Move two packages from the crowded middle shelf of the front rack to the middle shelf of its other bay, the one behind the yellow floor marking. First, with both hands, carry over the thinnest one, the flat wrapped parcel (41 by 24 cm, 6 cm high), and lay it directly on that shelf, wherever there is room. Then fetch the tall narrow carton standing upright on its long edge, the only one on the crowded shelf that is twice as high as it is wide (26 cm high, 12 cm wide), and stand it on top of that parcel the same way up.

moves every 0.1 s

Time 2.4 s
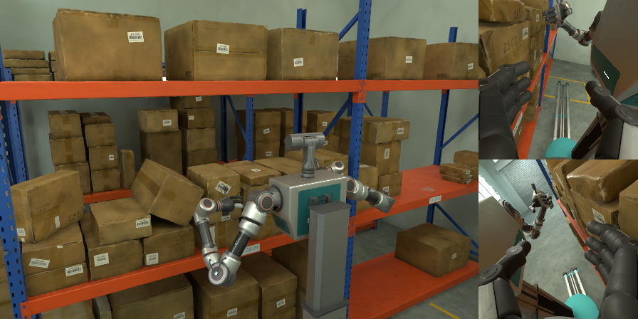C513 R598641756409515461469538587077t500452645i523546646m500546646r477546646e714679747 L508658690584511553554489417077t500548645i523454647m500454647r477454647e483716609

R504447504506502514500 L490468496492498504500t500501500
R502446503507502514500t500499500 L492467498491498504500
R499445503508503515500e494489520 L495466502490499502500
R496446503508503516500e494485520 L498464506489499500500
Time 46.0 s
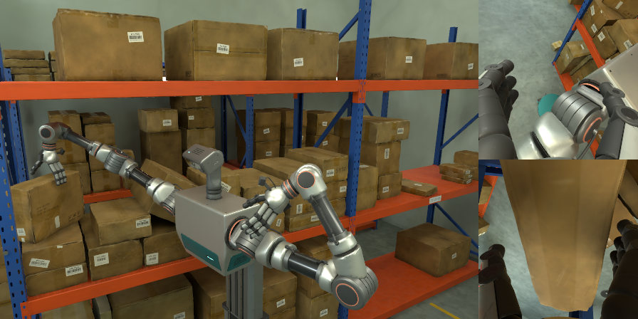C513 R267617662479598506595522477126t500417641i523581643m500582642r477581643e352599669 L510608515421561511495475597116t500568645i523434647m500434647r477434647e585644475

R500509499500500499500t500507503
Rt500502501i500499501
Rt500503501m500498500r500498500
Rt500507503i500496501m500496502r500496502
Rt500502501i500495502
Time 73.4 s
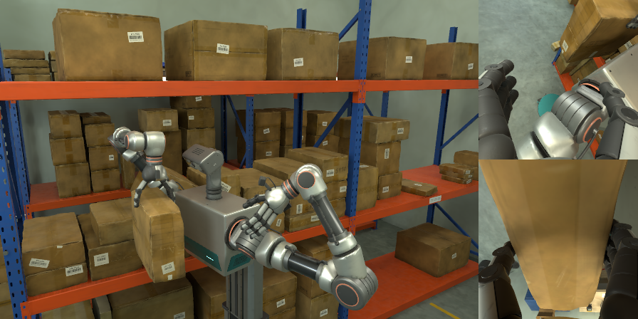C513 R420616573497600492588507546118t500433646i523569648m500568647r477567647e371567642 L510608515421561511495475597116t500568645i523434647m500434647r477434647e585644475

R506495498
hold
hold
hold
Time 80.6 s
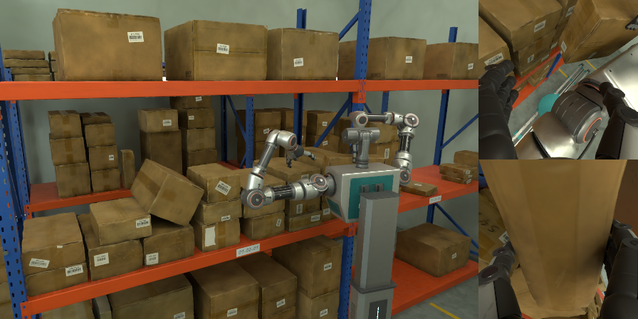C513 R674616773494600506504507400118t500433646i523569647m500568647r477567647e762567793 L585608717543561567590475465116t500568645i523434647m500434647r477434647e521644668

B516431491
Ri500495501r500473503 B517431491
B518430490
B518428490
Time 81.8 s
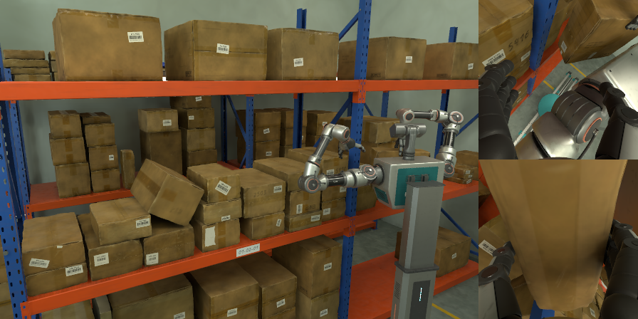C513 R767616823494600507495507400118t500433646i523569647m500568647r477567647e852567833 L674608776549561562586475457116t500568645i523434647m500434647r477434647e602644730

B521435491
B521437491
B521440491
B520443492
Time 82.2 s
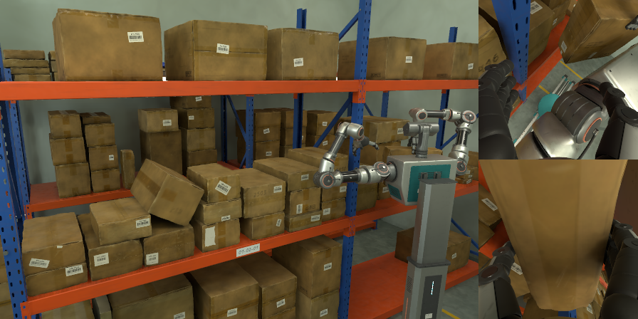C513 R795616837494600507492506401118t500433646i523569647m500568647r477567647e880567844 L700608793551561561585475454116t500568645i523434647m500434647r477434647e627644749

B520446492
B519449493
B518451493
B518455493
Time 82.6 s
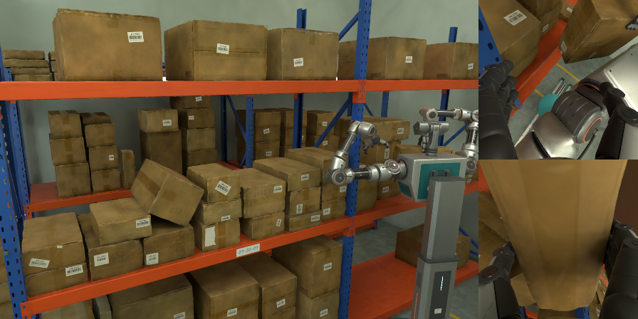C513 R817616849495600507490506401118t500433646i523569647m500568647r477567647e903567854 L721608807552561560584475452116t500568645i523434647m500434647r477434647e647644765

B516458494
B514462495
B514466495
B513470495
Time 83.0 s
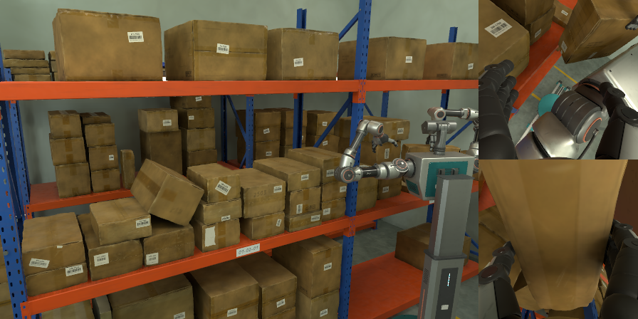C513 R835616858495600507488506401118t500433646i523569647m500568647r477567647e920567862 L738608817553561559583475451116t500568645i523434647m500434647r477434647e663644776

B511474496
B509478497
B507482498
B505486498
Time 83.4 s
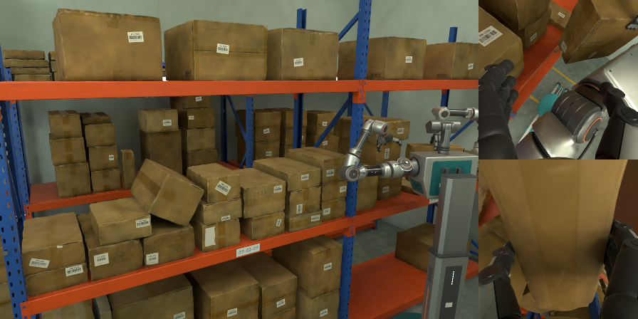C513 R844616864495600507487506401118t500433646i523569647m500568647r477567647e930567866 L748608824554561558583475450116t500568645i523434647m500434647r477434647e672644783

B504491499
B503495499
hold
hold
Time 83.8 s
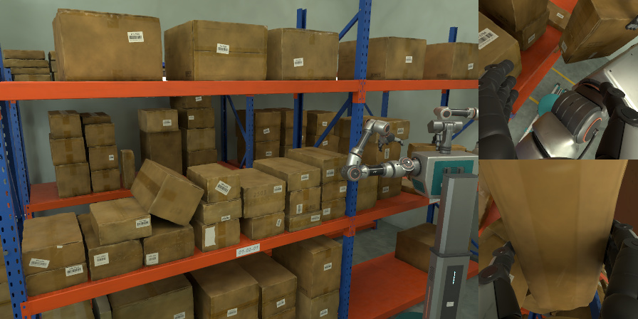C513 R847616865495600507487506401118t500433646i523569647m500568647r477567647e933567867 L750608825554561558583475450116t500568645i523434647m500434647r477434647e675644786

hold
hold
hold
hold
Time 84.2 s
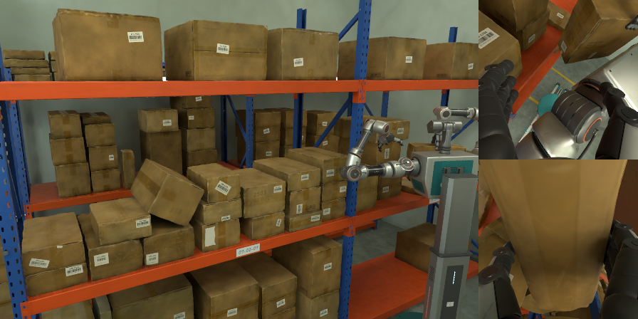C513 R847616864495600507487507401118t500433646i523569647m500568647r477567647e933567867 L749608825554561558583475450116t500568645i523434647m500434647r477434647e674644785

hold
hold
hold
hold
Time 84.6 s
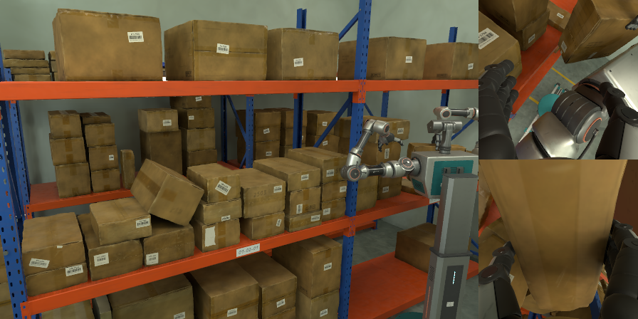C513 R847616865495600507487506401118t500433646i523569647m500568647r477567647e933567867 L750608825554561558583475450116t500568645i523434647m500434647r477434647e675644785

R502497503500502500500
R505499509500504500500
R508501516500506500500
R510503521500507500500
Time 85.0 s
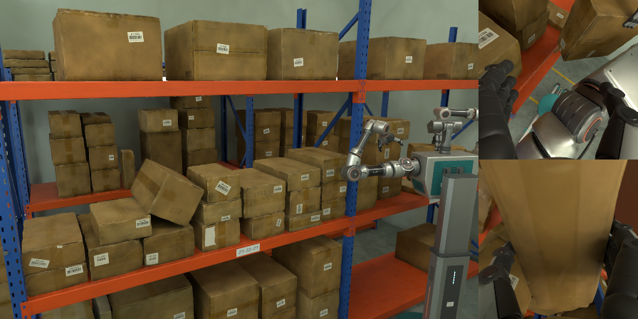C513 R848617867495600507483506402118t500433646i523569647m500568647r477567647e934568868 L750608825554561558583475450116t500568645i523434647m500434647r477434647e675644785

R512505526501509500500
R515507530501512500500
R518509534500514500500
R522510538500516499500e514512503
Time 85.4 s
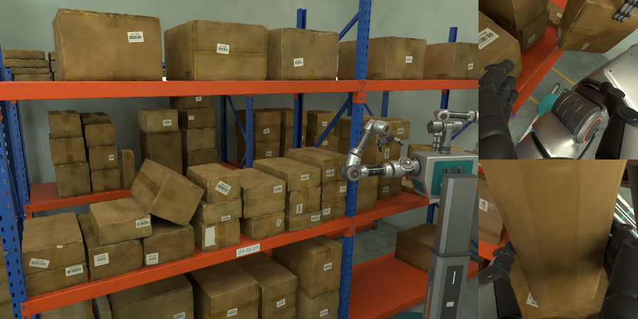C513 R855622882496600508465506406118t500433646i523569647m500568647r477567647e940573871 L750608825554561558583475450116t500568645i523434647m500434647r477434647e675644785

R525511541501517499500e515512501
R526512541501518500500r500472504e515512501
R528513538501518500500e516513501
R530512534501518499500e516513500
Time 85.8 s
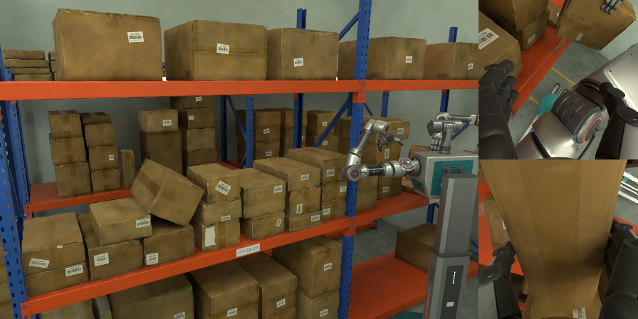C513 R865629898499600508444506417118t500433646i523569647m500568647r477567647e947580872 L750608825554561558583475450116t500568645i523434647m500434647r477434647e675644785

R530511529501516499500e515513498
R528509524501514500500e514512497
R523507521501510500500e511509498
R518504520501507500500e507507500
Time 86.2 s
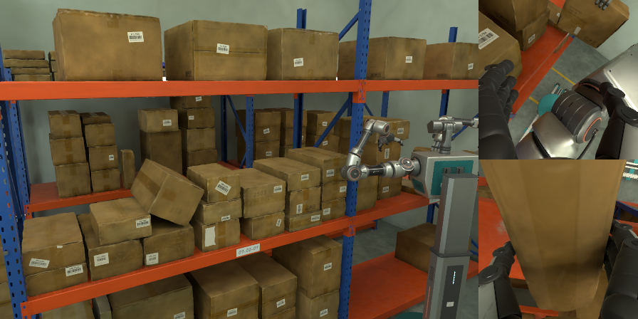C513 R879636913501600508426506433117t500433646i523569647m500568647r477567647e953586872 L750608825554561558583475450116t500568645i523434647m500434647r477434647e675644785

R511502523501504499500e500504504
R504501527501502499500e494502509
R499501535500501500500e488501515
R495501541e483500518
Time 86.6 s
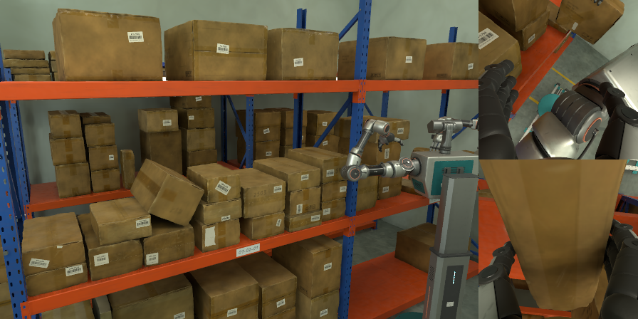C513 R882639926502600508423506436117t500433646i523569647m500568647r477567647e951588877 L750608825554561558583475450116t500568645i523434647m500434647r477434647e675644785

R493502546501501500500e478501522
R492502548e474502524
R491502550e472503525
R490502550e469505526
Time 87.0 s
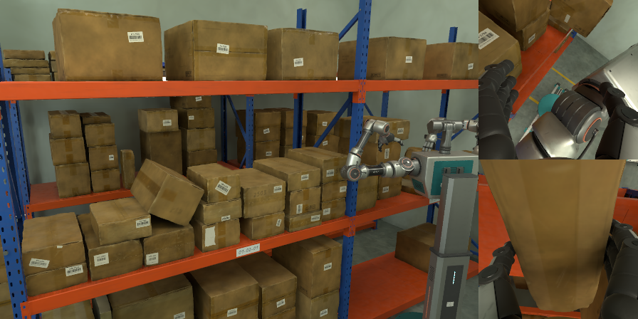C513 R879643947502600507422506437117t500433646i523569647m500568647r477567647e940589887 L750608825554561558583475450116t500568645i523434647m500434647r477434647e675644785

R489502549e467507526
R488503548e464510526
R488503547e463513525
R489503544e462515523
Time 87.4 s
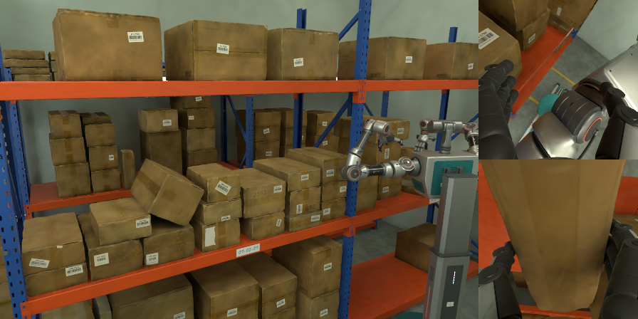C513 R875647969502600507422506437117t500433646i523569647m500568647r477567647e924595899 L750608825554561558583475450116t500568645i523434647m500434647r477434647e675644785

R490503538e464515520
R491503531e467515517
R492502524e471514513
R493501519e474514510
